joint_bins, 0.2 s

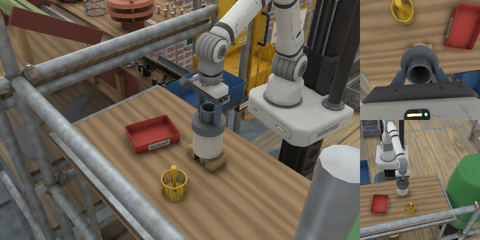R joints -16 18 95 0 68 -170, 551 144 214, -1 0 -100, 10 -99 0, 65. Torso joints 407. Camera 1071 851 866, -40 -68 -61, -86 52 -1

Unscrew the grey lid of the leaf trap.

128 128 128 128 128 128 168 128
